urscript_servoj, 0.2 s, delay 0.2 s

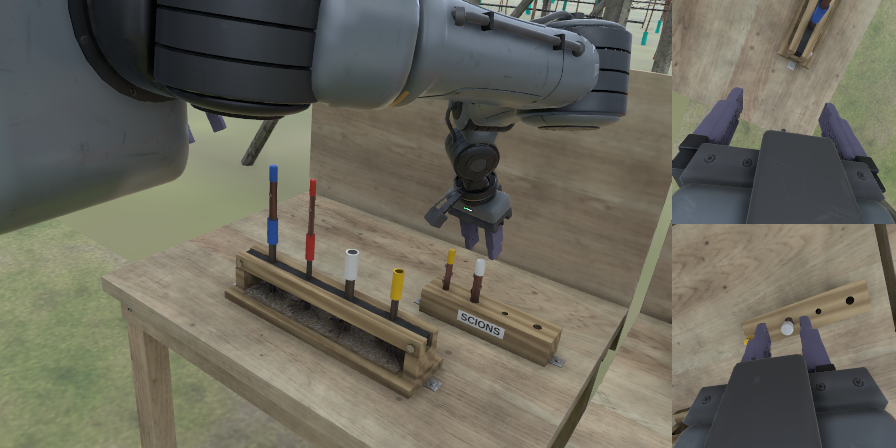R joints 82 24 -105 68 -55 -20 142, 667 -189 170, 41 -7 -91, -17 -99 0, 38. L joints 72 70 -71 103 -74 11 48, 476 323 298, 11 -41 -91, -97 -25 0, 94. Torso joints 562. Base. Camera -220 -513 627, 73 53 -43, 61 -79 6
servoj([1.4226, 0.4186, -1.8245, 1.1860, -0.9674, -0.3566, 2.4764]) # right
rq_move(153) # right
servoj([1.2504, 1.2151, -1.2409, 1.8041, -1.2989, 0.1941, 0.8407]) # left
rq_move(1) # left
set_torso([0.562])
set_base([0.000, 0.000, 0.0000])

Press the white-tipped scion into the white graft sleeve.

servoj([1.4042, 0.4094, -1.8321, 1.1631, -0.9419, -0.3577, 2.4615]) # right
servoj([1.2433, 1.2145, -1.2543, 1.7993, -1.2813, 0.1889, 0.8339]) # left
set_torso([0.569])
